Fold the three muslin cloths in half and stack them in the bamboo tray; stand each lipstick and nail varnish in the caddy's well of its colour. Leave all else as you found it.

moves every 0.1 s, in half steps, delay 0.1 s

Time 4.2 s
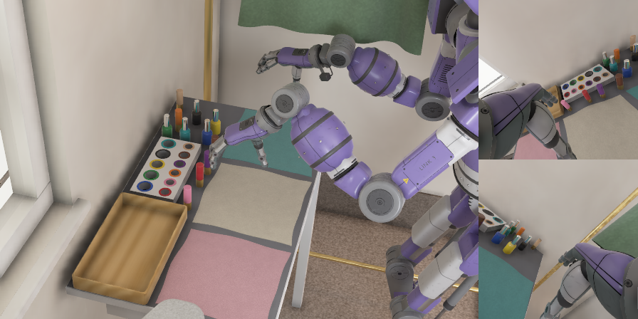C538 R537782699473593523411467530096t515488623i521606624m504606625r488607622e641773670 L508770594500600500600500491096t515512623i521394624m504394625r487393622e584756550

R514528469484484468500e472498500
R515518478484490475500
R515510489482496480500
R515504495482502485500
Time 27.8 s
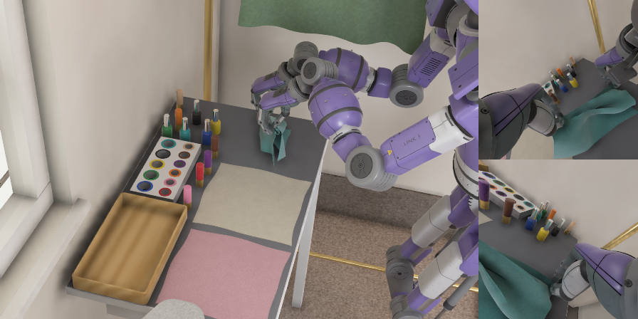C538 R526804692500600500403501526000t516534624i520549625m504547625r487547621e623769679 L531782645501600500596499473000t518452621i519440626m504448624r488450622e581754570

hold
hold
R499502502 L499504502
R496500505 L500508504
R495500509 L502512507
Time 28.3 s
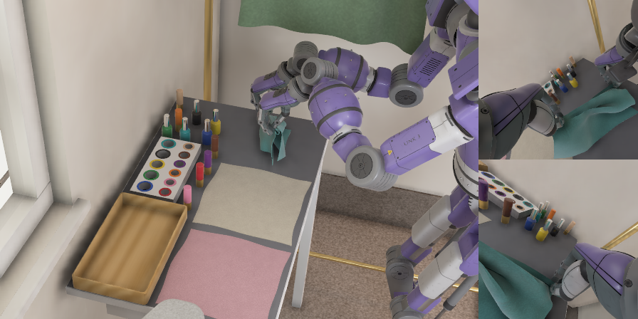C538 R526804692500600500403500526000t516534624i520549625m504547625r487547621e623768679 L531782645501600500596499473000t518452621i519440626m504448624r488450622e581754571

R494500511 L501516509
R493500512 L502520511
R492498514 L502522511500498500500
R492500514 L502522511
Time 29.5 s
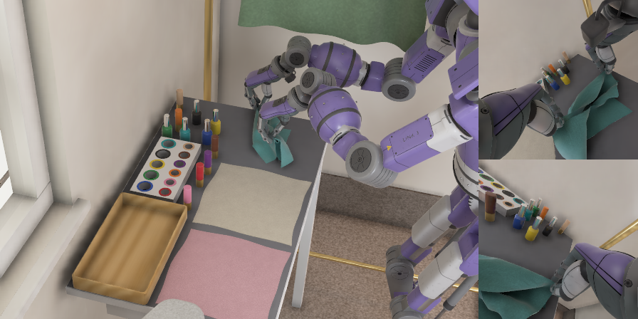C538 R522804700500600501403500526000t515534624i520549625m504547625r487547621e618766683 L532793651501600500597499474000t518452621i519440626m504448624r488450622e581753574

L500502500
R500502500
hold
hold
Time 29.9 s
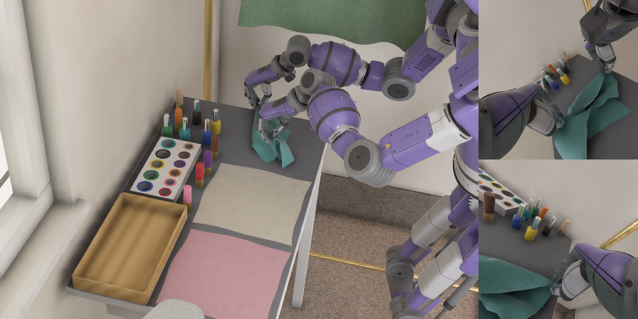C538 R522804700500600501403500526000t515534624i520549625m504547625r487547621e618766683 L532794652501600500597499474000t518452621i519440626m504448624r488450622e581753574

hold
L504504500
R501500498 L509508499
R503502497 L516514497
R506502496 L520516497499500502500
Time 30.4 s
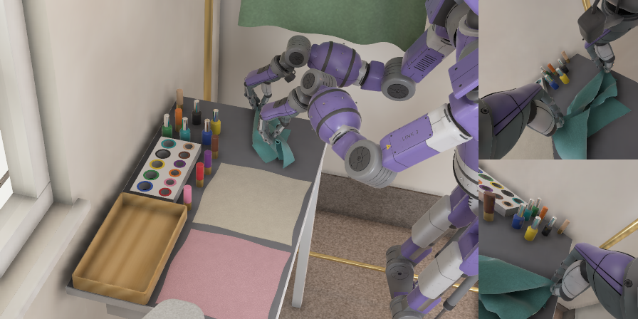C538 R522804700500600501403500526000t515534624i520549625m504547625r487547621e618766683 L533795652501600500597499474000t518452621i519440626m504448624r488450622e581753574

R507502494499498502500 L523520496
R507500494 L523522496
R509502493 L526526495
R509502493 L523524496
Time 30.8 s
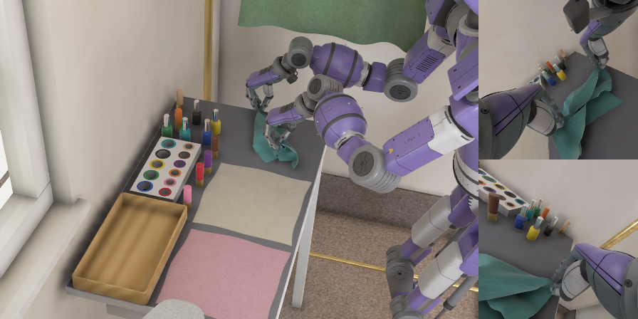C538 R523804699499600500403499525000t516534624i520549625m504547625r487547621e620767682 L536798651500600500597500474000t518452621i519440626m504448624r488450622e584756572

R509502493 L521522495
R507502494 L517518496
R506502496 L512514496
R503502497 L509512499
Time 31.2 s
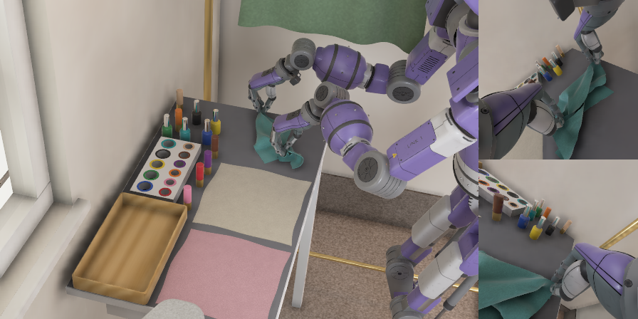C538 R525804697499600500403499525000t516534624i520549625m504547625r487547621e622767682 L541803650500600500597500474000t518452621i519440626m504448624r488450622e587758571

L504506500
R501500498
hold
hold
hold
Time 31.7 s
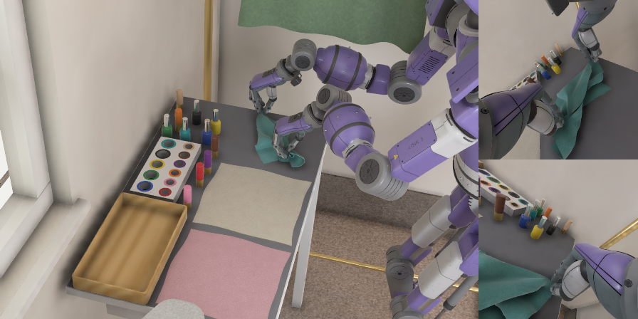C538 R525804697499600500403499525000t516534624i520549625m504547625r487547621e622768681 L543804650500600500597500474000t518452621i519440626m504448624r488450622e588759570

L500498500t500491495i501515494m501500499r499495500
L500498500502500501500t498509501i501501498m500490501r499486501
Lt497522503i501492499m500484501r500483500
L501498498t497525504i500489499m500483501r501488500
L500498500501500498500m500490501r501491499
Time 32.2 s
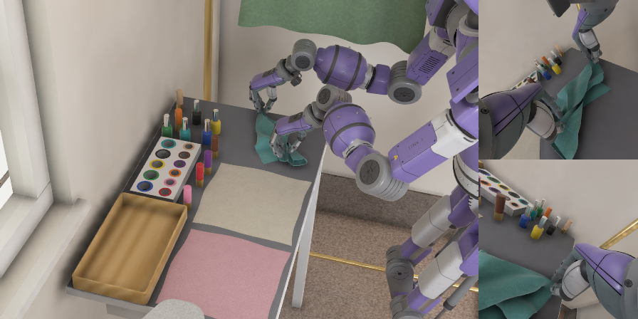C538 R525805697499600500403499525000t516534624i520549625m504547625r487547621e622768681 L543804650499600500597501474014t516465623i521437625m504436625r487436622e588759570

Lt500507501i500496500
L500500500t500501500r500497500
Lt500499500
hold
L498498499
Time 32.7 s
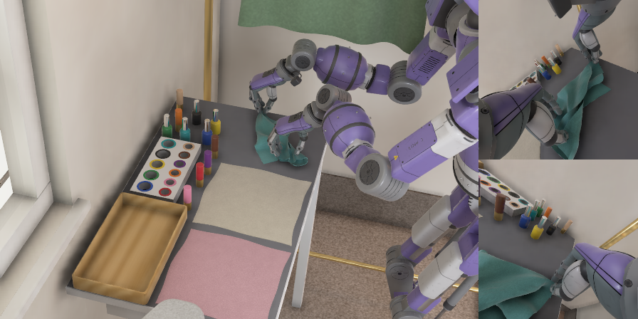C538 R525804697499600500403499525000t516534624i520549625m504547625r487547621e622768681 L543804650500600501597500474032t515477624i521430625m504430625r488429622e588759570

L498492499
L496482499
L495470496
L493458495e482486497
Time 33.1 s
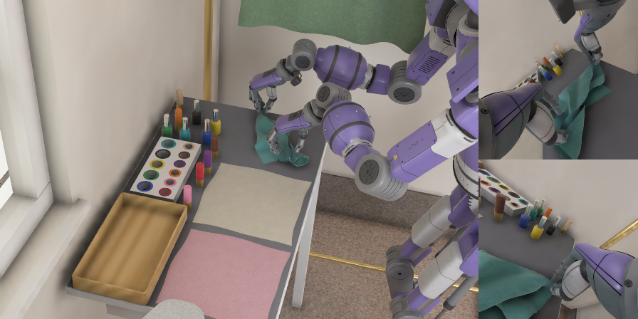C538 R525804697499600500403499525000t516534624i520549625m504547625r487547621e622768681 L542802650500600501597500474032t515476624i521430625m504429625r488429622e587759570

L493456497497500501500e479486499
L493460497e483488500
L494468498
L496476499
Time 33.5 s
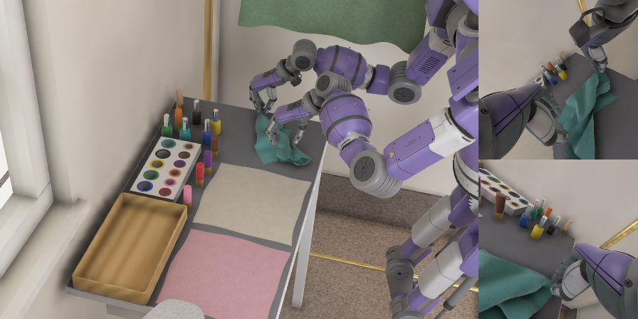C538 R525805697499600500403499525000t516534624i520549625m504547625r487547621e622768681 L541793648500600500597500474032t515476624i521430625m504429625r488429622e584757569

L498488499
hold
hold
hold
R502500501498498499500 L498502499500498500500
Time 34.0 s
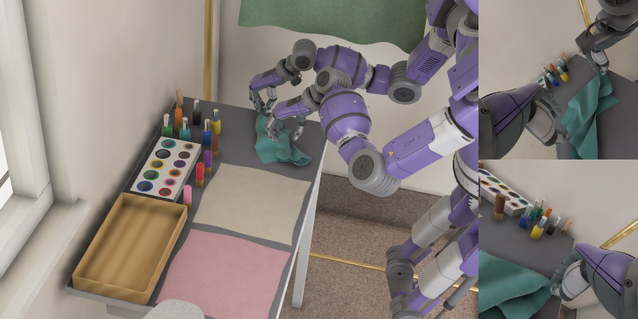C538 R525804697499600500403499525000t516534624i520549625m504547625r487547621e622768681 L540791648500600500597500474032t515476624i521430625m504429625r488429622e583756569

R500500500498494499500 L494502500500494500500
R499500502500488500500 L490504498500488500500
R499500502500486500500 L487508499500484500500
R500500500501484498500 L485516499500480500500
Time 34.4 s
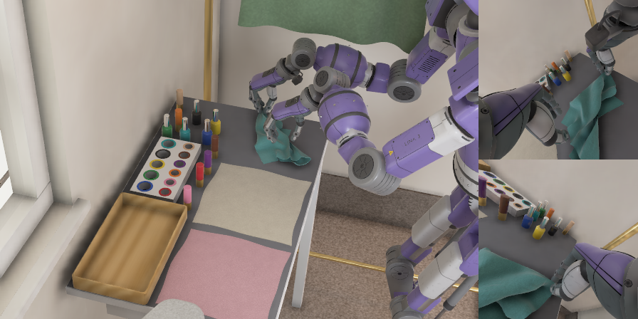C538 R525804697500600500402500521000t516534624i520549625m504547625r487547621e622767683 L539791648500600500598500479032t515476624i521430625m504429625r488429622e583756571

R500500500501482498500 L484520498502478501500
R500500500500480500500 L485524499502478501500e497494514
R500500500500480500500 L485528499500478500500e487486512
R500498500500480500500 L485532499500478500500e486484514
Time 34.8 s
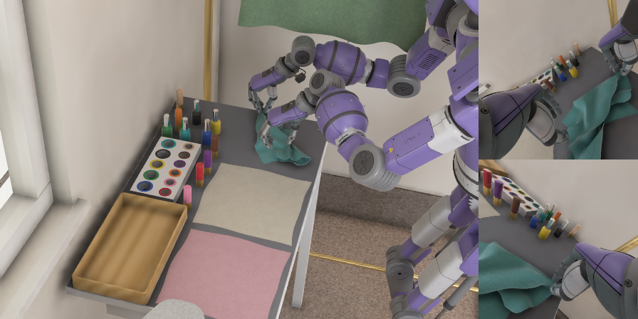C538 R526805697500600500400500506000t516534624i520549625m504547625r487547621e622766686 L536796648500600500600500496032t515476624i521430625m504429625r488429622e584756574

R500500500498482499500 L487536499500480500500e488486515
R500500500498486499500 L489540500500484500500e489486513
R500500500500488500500 L491542501500488500500e491488512
R500500500500492500500 L494534500500492500500e495490509
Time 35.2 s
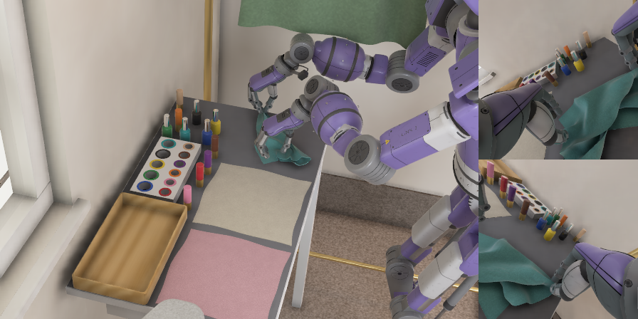C538 R526805697501600500400501495000t516534624i520549625m504547625r487547621e622764690 L533804648500600500600500509032t515476624i521430625m504429625r488429622e581752577

R500500500500494500500 L496526500e495494507
L498514499500498500500e497498503
hold
hold
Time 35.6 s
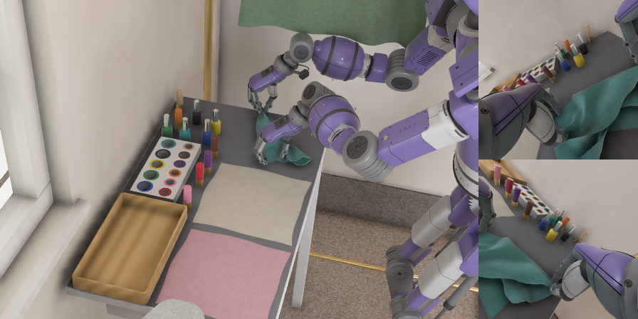C538 R526805697501600500400501491000t516534624i520549625m504547625r487547621e622764691 L532808648500600500599500512032t515476624i521430625m504429625r488429622e580751578

hold
hold
L500504500
L500506500
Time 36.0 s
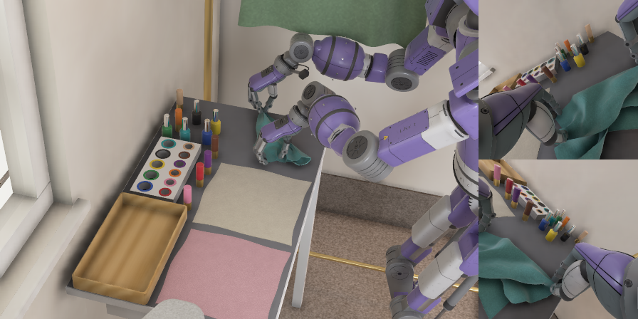C538 R526804697501600500400501491000t516534624i520549625m504547625r487547621e622764691 L532808648500600500599500512032t515476624i521430625m504429625r488429622e580751578

L500506500
L500506500
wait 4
Lt502500500
hold
hold
Lt501496500i500504500m500505500r500505500
hold
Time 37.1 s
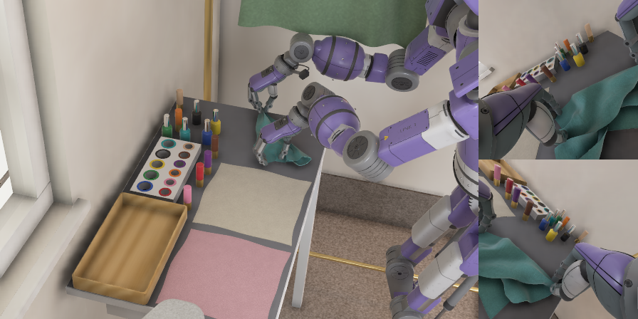C538 R526804697501600500400501491000t516534624i520549625m504547625r487547621e622764691 L532808648500600500599500512032t514476624i521430625m504429625r488429622e580751579

Li500504500m500505500r500506500
Lt501495500i500504500m500505500r500506500
Li500504500m500505500r500506500
Lt501495500i500504500m500505500r500506500
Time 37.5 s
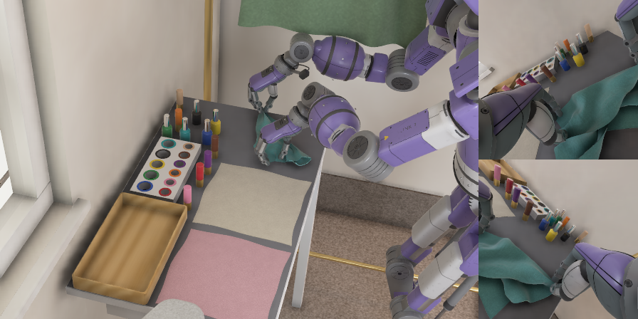C538 R526804697501600500400501491000t516534624i520549625m504547625r487547621e622764691 L532808648500600500599500512025t514475624i521435625m504436625r488436622e580751579

Lt501499500i500504500m500505500r500506500
Li500504500m500505500r500506500
Li500504500m500505500r500506500
Li500505500m500505500r500506500
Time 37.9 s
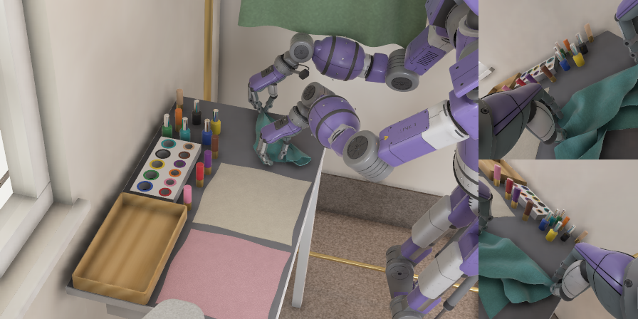C538 R526804697501600500400501491000t516534624i520549625m504547625r487547621e622764691 L532809648500600500599500512018t514474625i521440625m504442626r488444622e580751579

Li500505500m500506500r500506500
Li500505500m500506500r500506499
Li500505500m500506500
Li500505500m500505500
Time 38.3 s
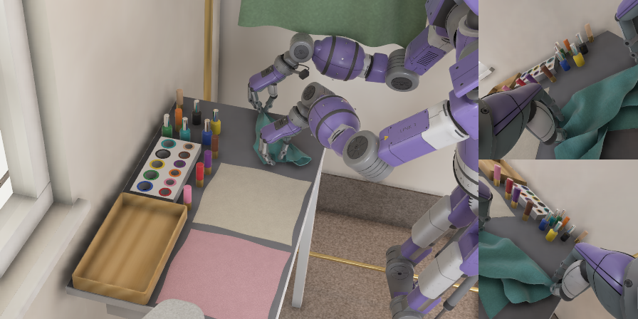C538 R526804697501600500400501491000t516534624i520549625m504547625r487547621e622764691 L532809648500600500599500512013t514474625i521445625m504448626r488450622e580751579

Li500505499
L501506498t501495500m500501499
Lt501490499i500503499m500502499
Lt502486497i500504498m500503498
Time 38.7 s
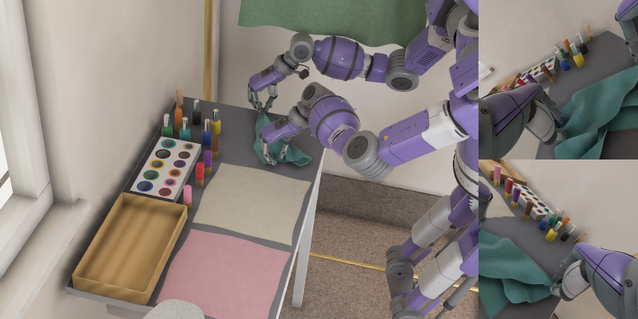C538 R526804697501600500400501491000t516534624i520549625m504547625r487547621e622764691 L532809648500600500599500512006t514474625i521451625m504454626r488453621e580751579

Lt502484496i500506498
hold
hold
hold
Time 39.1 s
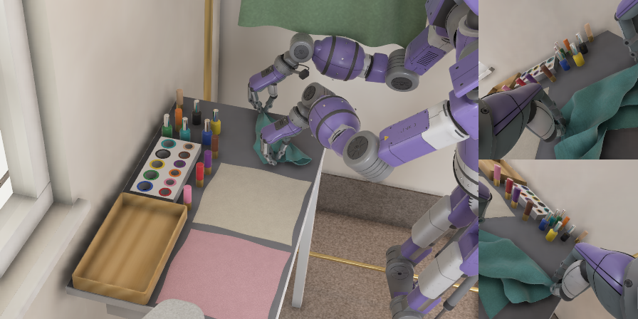C538 R526804697501600500400501491000t516534624i520549625m504547625r487547621e622764691 L532809648500600500599500512000t515466624i521454624m504455625r488453621e580751578

L498506499t501489497i499504498
hold
hold
hold
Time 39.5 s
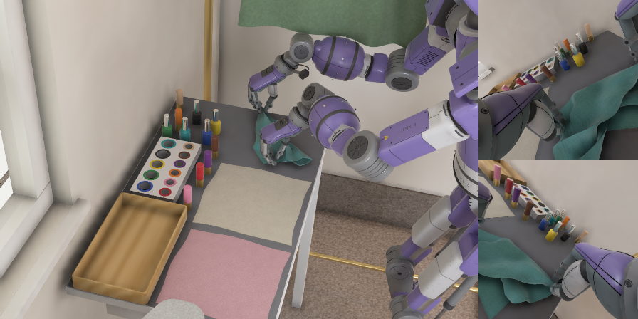C538 R526804697501600500400501491000t516534624i520549625m504547625r487547621e622764691 L532809648500600500599500512000t514463623i521455624m504455624r488453621e580751579

hold
hold
hold
hold
L501506498
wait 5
R500498500500502500500 L498498499
R500494500 L498490499500502500500e489490494
R503490499499504502500 L496482499500504500500e480482490
R504486500499506502500 L494474500500506500500e479480488
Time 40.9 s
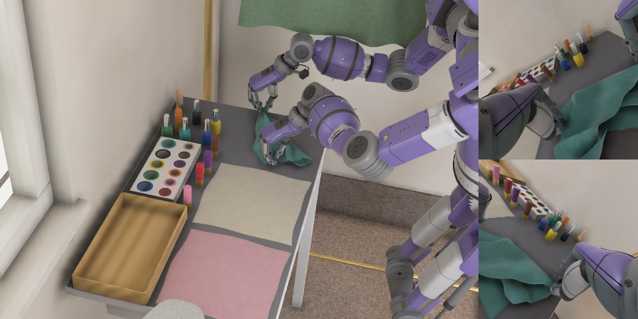C538 R526804697501600500400501492000t516534624i520549625m504547625r487547621e622764691 L532808648500600500599500511000t514462623i521454624m504455624r488453621e580751578

R507488498500508500500 L492472499500510500500e482484487
R507486498500510500500 L489472500500512500500
R507488498500508500500 L487478499500512500500
R505492498500506500500 L489484500500510500500i499502499m500498499r500496500
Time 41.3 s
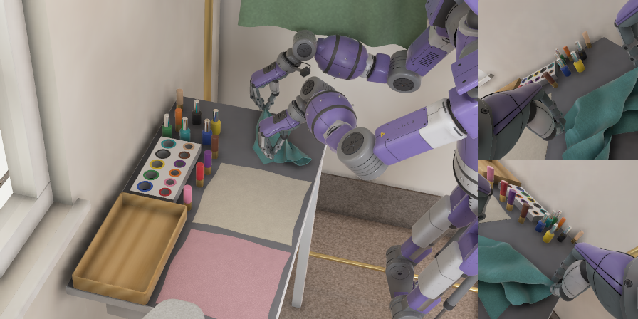C538 R527801697500600500400500498000t516534624i520549625m504547625r487547621e623764690 L530803648500600500600500505000t514462623i521454624m504455624r488453621e576747575

R505494498500506500500 L492490499500508500500
R505496498 L494494500500506500500t502494498
Lt502502501i501500500m500498501
R500500500 Li501500500
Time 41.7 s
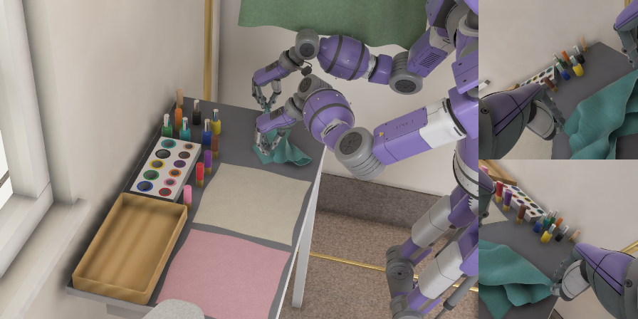C538 R528800696500600500400500502000t516534624i520549625m504547625r487547621e624765689 L529800648500600500600500499000t514461622i520452625m504453624r488450621e574746574

Lt501502501
Lt501500500
Lt502496499i499503499m500501500
Lt502492497i499505498m501502499
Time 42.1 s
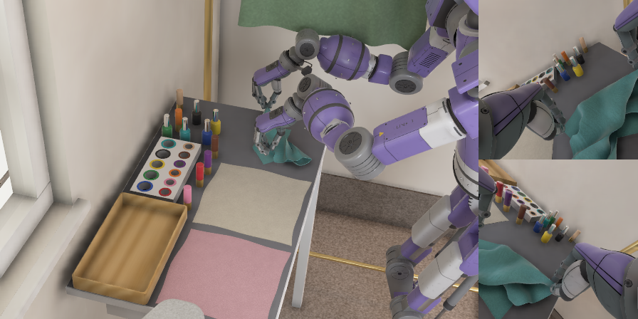C538 R528800696500600500400500502000t516534624i520549625m504547625r487547621e624765689 L529800648500600500600500498000t514462623i521452625m504452625r488449621e574746574

hold
Lt501498499i500502499m500500499
L500500500501498496500t501502500i500498500m500496500r500496501
L502500501500496494500t501508501i500490501m499487501r500492500
R499500502500502500500 L506500500500492489500t501513501i501483501m500483501r500487500
L508500501501490485500t500513502i500482501m500488500r500484500e494490511
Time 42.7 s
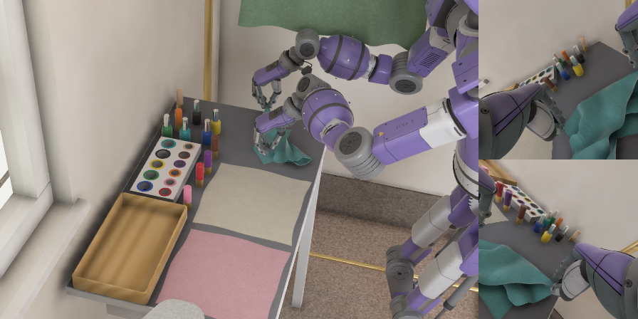C538 R528800696500600500400500502000t516534624i520549625m504547625r487547621e624765689 L529800647501600501600499499000t514462623i521451625m504450624r488447622e574746574

R499502502500502500500 L508502501503488482500t500508501i500487500m500489500e488482510
R499504504500502500500 L506504500501486481500e485476511
R500506504500502500500 L506504502501486479500e484476513
R500506504500502500500 L504504501501486479500e486476514
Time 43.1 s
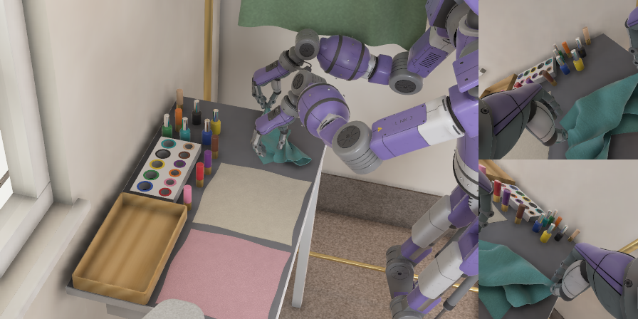C538 R528800697500600500400500503000t516534624i520549625m504547625r487547621e624765689 L531801648514599502599486508030t515476624i521431625m504431625r488430622e572743576

R499506504500502500500 L502506501501486479500e488476515
R496506505500504500500 L500506500501486479500e490476515
R496508505500504500500 L499514502503486482500
R499508504500506500500 L497520501504488484500e497490514
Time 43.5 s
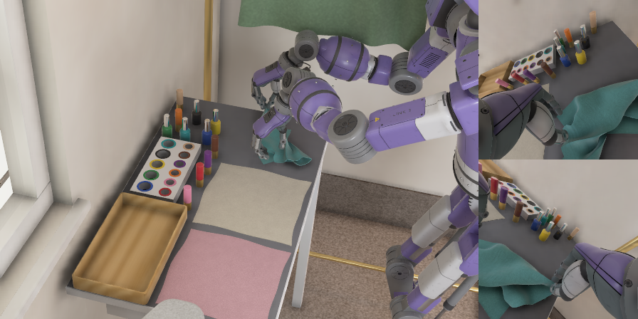C538 R528801698500600500400500505000t516534624i520549625m504547625r487547621e624765689 L532802648528596505594471518031t515476624i521430625m504430625r488430622e570738580

R499508504 L500522500502492488500e498490512
R499506502502504501500 L496516499501494492500e498492510
L497510501501496496500e500496506
R500502500
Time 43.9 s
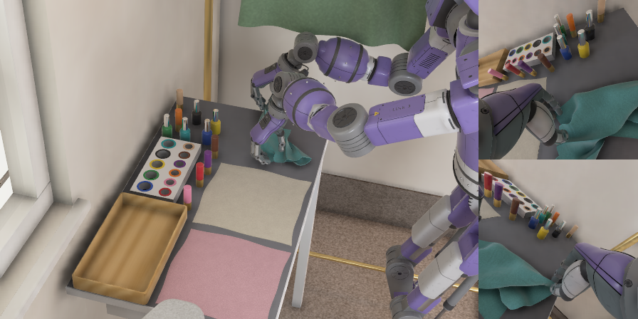C538 R527803699500600500400500508000t516534624i520549625m504547625r487547621e624765688 L532805648536593509590463524031t515476624i521430625m504430625r488430622e569736582

hold
hold
hold
L501502498
hold
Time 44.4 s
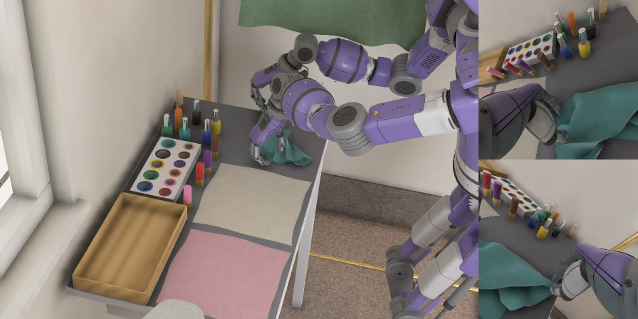C538 R527803699500600500400500509000t516534624i520549625m504547625r487547621e624766688 L532806648536593510589462524031t515476624i521430625m504430625r488430622e569736583

L500502500
L500502500
L500502500
L500504500
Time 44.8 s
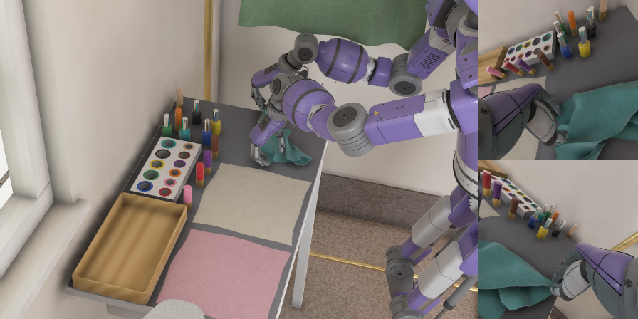C538 R527803699500600500400500509000t516534624i520549625m504547625r487547621e624766688 L532807648536593510589462524031t515476624i521430625m504430625r488430622e569736583

hold
hold
L500502500
hold
Li500499500
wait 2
L497502501500504500500i500498501
L494502500500506500500
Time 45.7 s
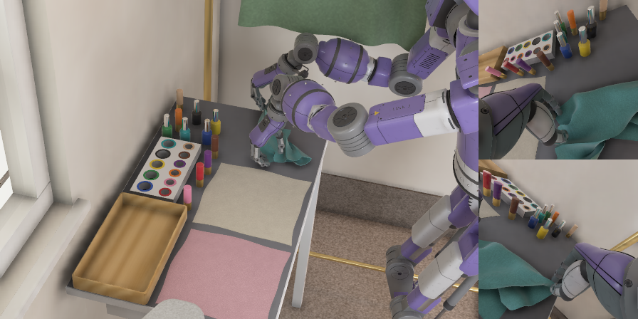C538 R527803699500600500400500509000t516534624i520549625m504547625r487547621e624766688 L532807648536593510589462524031t515476624i521431625m504430625r488430622e569736583

L487502499499510502500
L483502500499514502500i500496501
L478502500499516504500m500500501
L478502500499518504500i500494501
